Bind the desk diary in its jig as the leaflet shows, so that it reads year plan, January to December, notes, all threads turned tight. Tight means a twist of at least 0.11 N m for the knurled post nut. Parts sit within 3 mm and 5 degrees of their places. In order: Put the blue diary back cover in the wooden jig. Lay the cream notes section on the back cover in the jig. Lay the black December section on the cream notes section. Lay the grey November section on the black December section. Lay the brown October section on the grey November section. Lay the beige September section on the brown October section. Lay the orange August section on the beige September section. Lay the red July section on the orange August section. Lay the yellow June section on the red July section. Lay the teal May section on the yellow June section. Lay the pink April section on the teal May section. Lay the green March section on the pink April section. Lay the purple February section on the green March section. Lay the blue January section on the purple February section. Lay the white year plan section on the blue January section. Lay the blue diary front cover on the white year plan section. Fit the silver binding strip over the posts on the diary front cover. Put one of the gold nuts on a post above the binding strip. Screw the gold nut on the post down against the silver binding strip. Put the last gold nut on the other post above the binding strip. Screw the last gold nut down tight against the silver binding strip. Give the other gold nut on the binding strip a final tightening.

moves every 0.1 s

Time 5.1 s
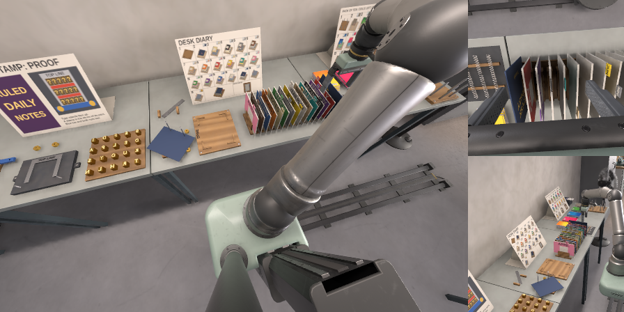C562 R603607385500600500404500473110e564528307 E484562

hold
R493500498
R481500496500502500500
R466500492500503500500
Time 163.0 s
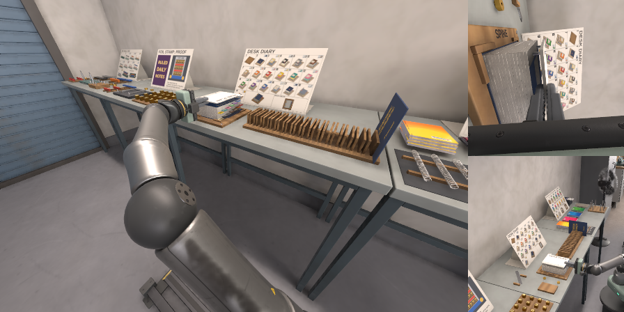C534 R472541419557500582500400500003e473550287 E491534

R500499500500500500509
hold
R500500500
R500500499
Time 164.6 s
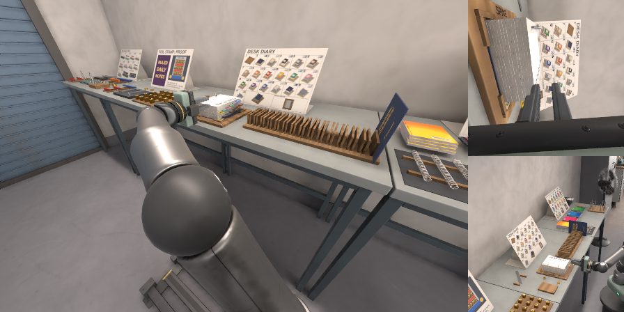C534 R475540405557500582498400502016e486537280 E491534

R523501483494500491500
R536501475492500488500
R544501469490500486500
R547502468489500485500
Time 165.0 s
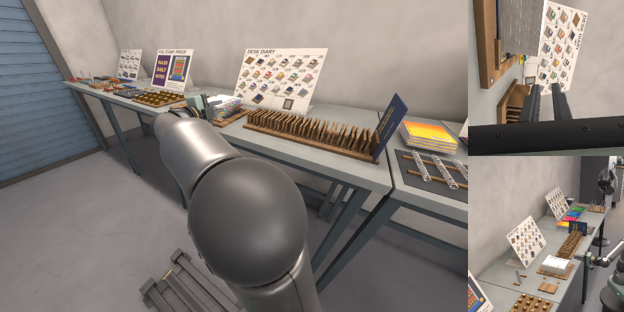C534 R491540394557500582479403514016e502529271 E491534

R548503467489501485500
R549502467489501485500
R549502467489501485500
R550502467489501485500
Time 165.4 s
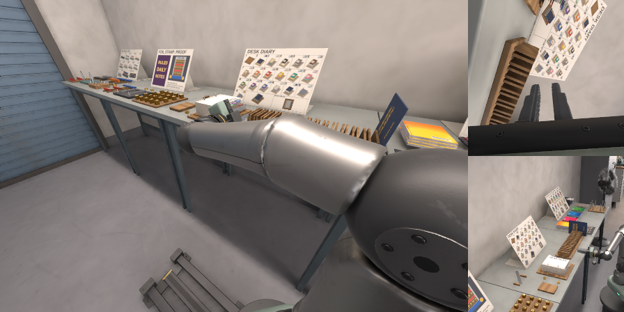C534 R509541381557500582460413528016e534523266 E491534

R549502467489501484500
R549502467489501484500
R549502466489501485500
R549501466489501485500
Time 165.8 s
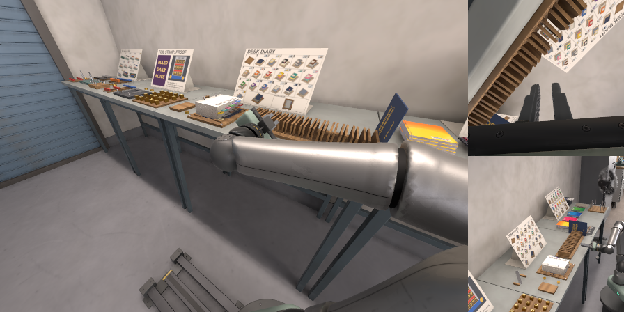C534 R533543364557500582439433542016e566529261 E491534

R549501466489501485500e556528474
R549501466489501485500e553532470
R549502467489501484500e548535466
R549502467490501484500e542538461
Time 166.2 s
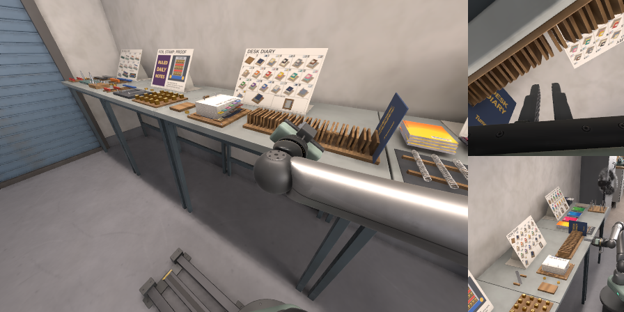C534 R554543349557500582426457551016e590543248 E491534

R549501466490501485500e537543458
R549501466489501485500e532547456
R548502467489501485500e527550456
R547502468489500485500e522552459
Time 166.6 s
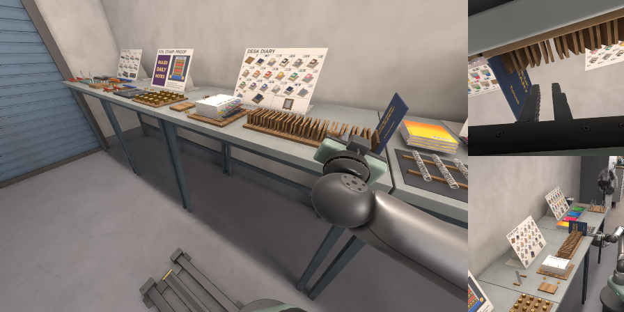C534 R575544334558500582419484557016e605564229 E491534

R541502471491500487500e519550470
R531501478493501490500e517541485
R519501487496501494500e512527497
R509500495498500498500e505512499
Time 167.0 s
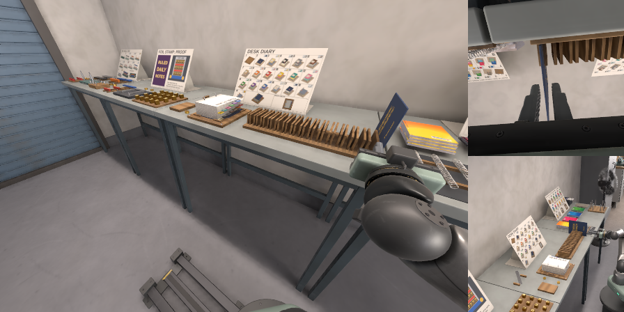C534 R587544326558500582418499558016e612582221 E491534

R503500499499500499500
hold
hold
hold
R506500510
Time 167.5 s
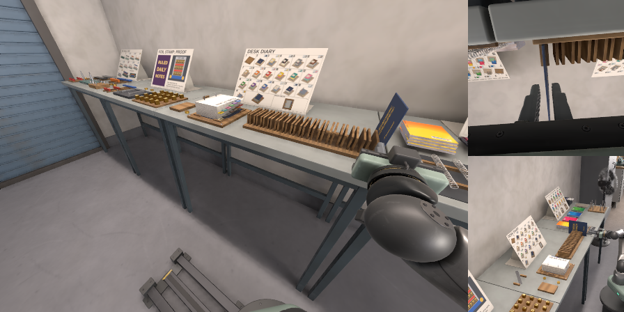C534 R588544326558500582418500558016e612583220 E491534

R513499518
R513500518e505500511
R509500513
R505500507
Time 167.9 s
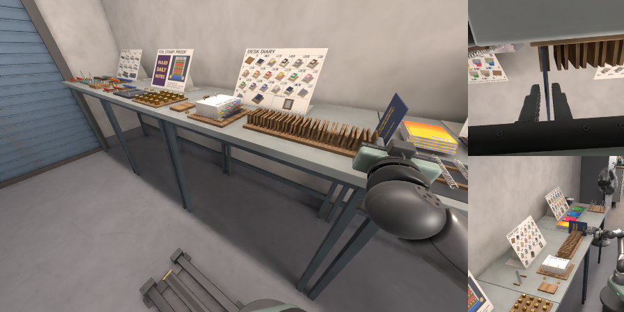C534 R593544333558500582418500558016e614583224 E491534

R501500502
hold
R499500500500500500484
hold
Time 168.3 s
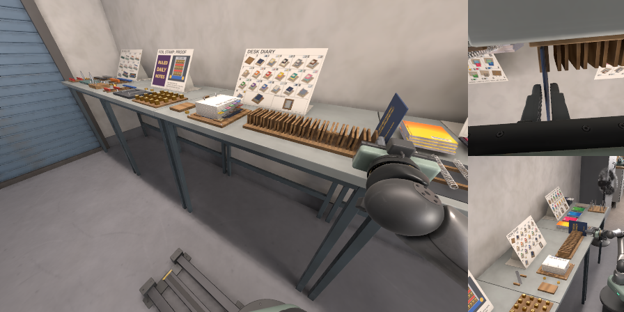C534 R593544334558500582418500558012e614582224 E491534

R500500500
hold
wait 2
R500487500
R500471500e495485505
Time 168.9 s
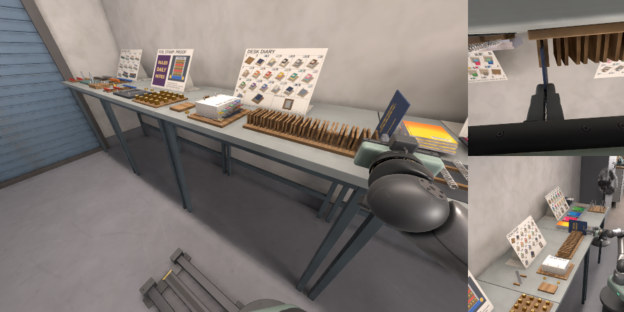C534 R593540334558500582418500558002e613581224 E491534

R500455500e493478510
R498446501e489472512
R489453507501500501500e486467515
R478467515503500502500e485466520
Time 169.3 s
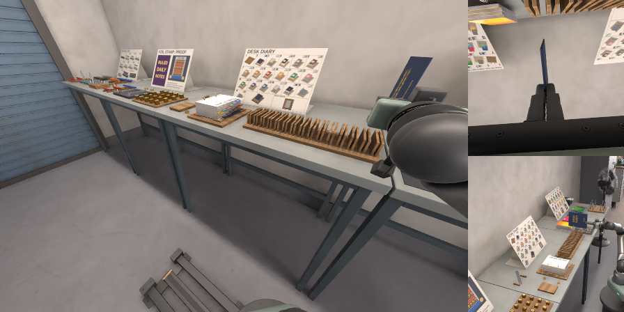C534 R591522335558501582418499558002e609569230 E491534

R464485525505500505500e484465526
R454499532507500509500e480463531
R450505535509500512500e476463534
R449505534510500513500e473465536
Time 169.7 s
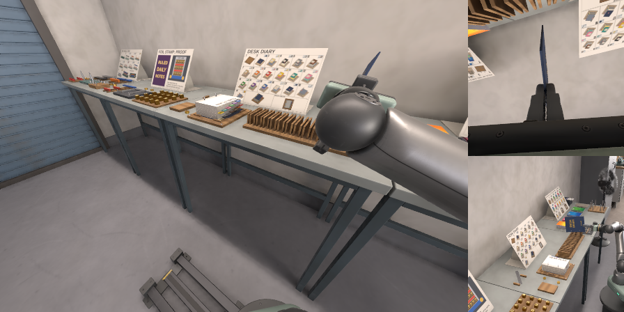C534 R570519350558500581420480557003e600553243 E491534

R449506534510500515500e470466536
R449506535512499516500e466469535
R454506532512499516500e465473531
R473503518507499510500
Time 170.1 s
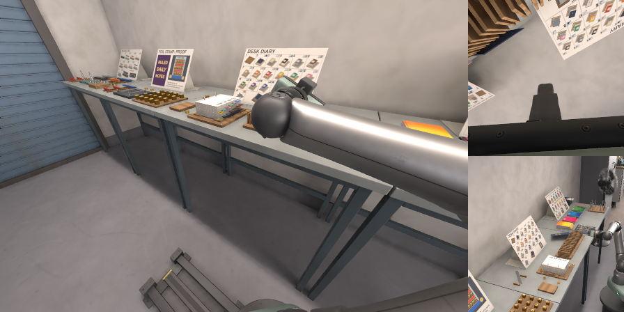C534 R549522364558500582427454551000e585539258 E491534

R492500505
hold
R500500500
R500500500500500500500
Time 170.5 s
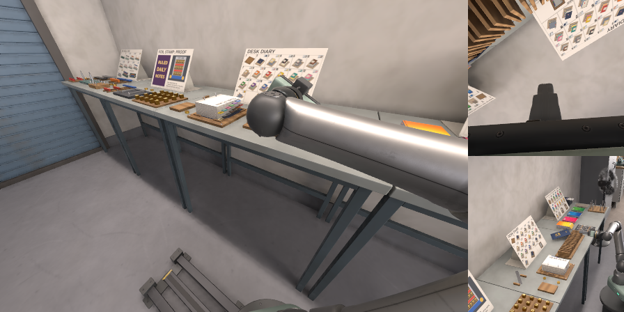C534 R549522364558500582428453551000e583538259 E491534

hold
R500500500501500502540
R502499498505500511540
R504498496510499520540
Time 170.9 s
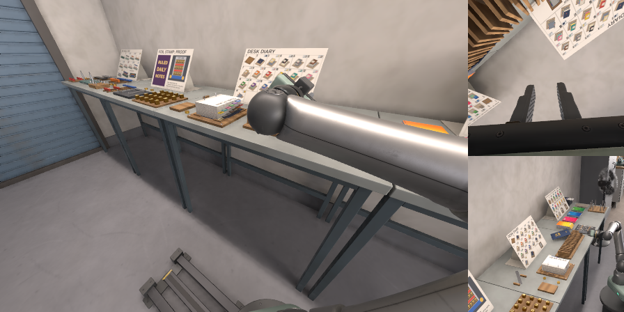C534 R549521364557502582434442548041e584538259 E491534

R505497495513499526540e513509506
R507497495515500531540e514510508
R507497495516501535540e513509508
R507497494518502537530e513509508
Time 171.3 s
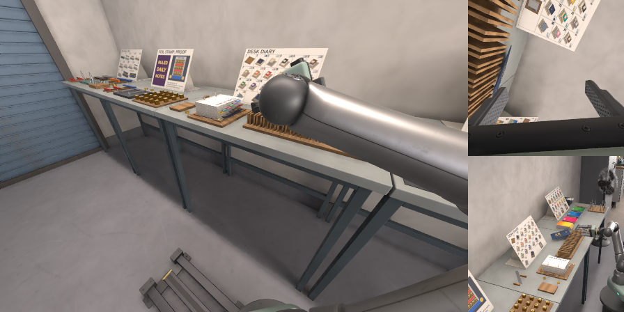C534 R552520361555510583472409530110e589542262 E491534

R507496493519503540500e512510508
R508496492519504542500e511510508
R508496492518505542500e510509509
R508496492518506543500e509508508
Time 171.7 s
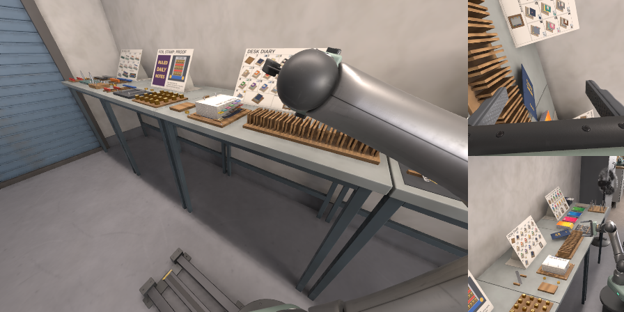C534 R555518358551520584535406501110e594546266 E491534

R508496493518508543500e505505502
R507496493517509542500e500500492
R507496492516510540500e501500493
R507496492514510538500e503502499
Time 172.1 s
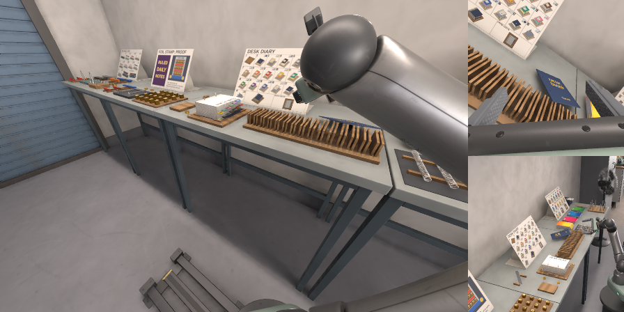C534 R559516354547529583581448473110e596547265 E491534

R506497494513510535500e500499493
R506497494511510531500e497497487
R505497495509508526500e498498491
R503498496507506520500e500500498
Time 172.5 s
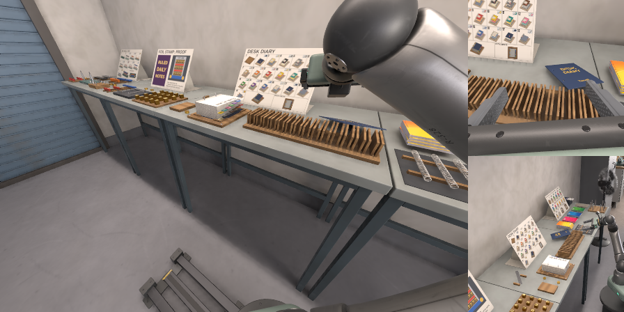C534 R561515352543536583590492457110e596547262 E491534

R502499498504504511500
R501500499501502504500
R500500500500501502500
hold
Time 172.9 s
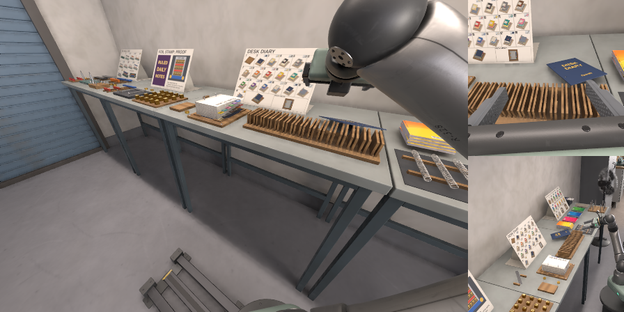C534 R561515352542538582589500454110e596547262 E491534

R500500500
hold
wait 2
Re496496487
Re490492475
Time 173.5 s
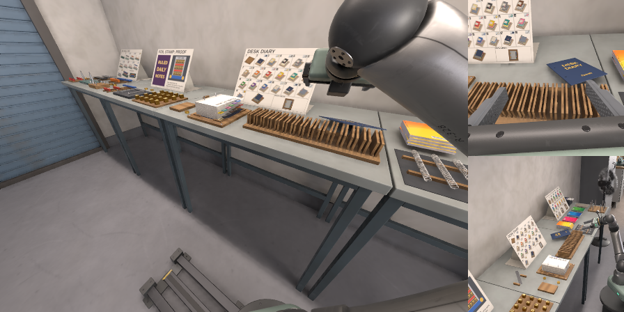C534 R561515352543538582589500454110e595546260 E491534

Re487491473
Re486491474
Re485491475
Re484492476
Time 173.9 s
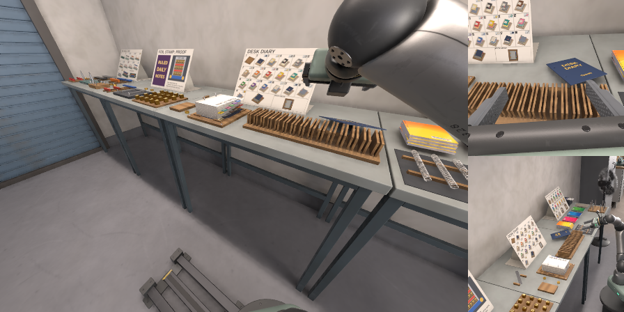C534 R561515352543538582589500454110e588542248 E491534

Re484493478
hold
hold
hold
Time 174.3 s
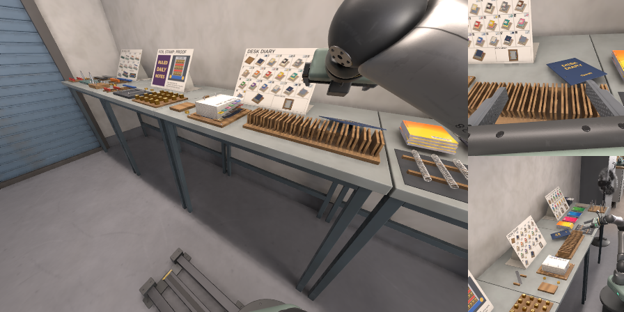C534 R561515352542538582589500454110e584540243 E491534

R508506506499500501460
R518513513497501502460
R526519520494503503460
R530522524493503504460
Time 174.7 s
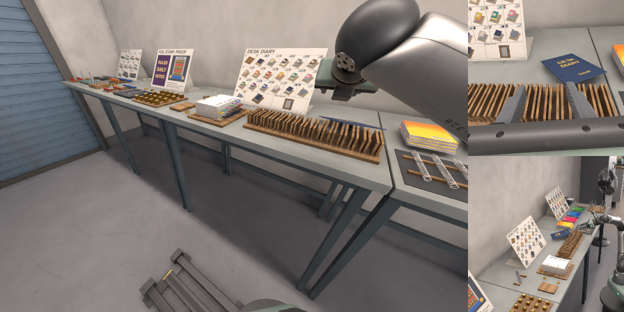C534 R570521358543544579588500452042e585540244 E491534

R533524526493503505460
R534525526492503505471
R534525526492503504500e504500519
R534525526493503504500e506502521
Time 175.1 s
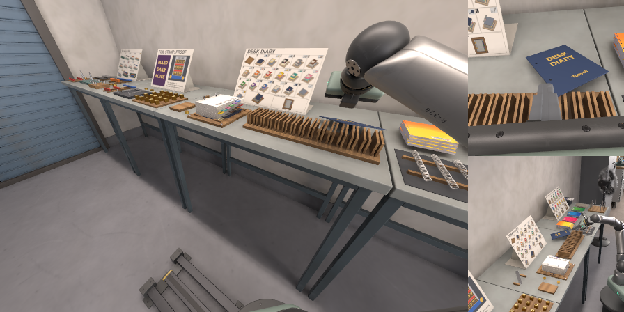C534 R585532370543556571585501448000e586540251 E491534

R534525526493503504500e505502522
R533524526493503504500e504502525
R533524526493503505500e506504527
R531523524493503504500e506506528
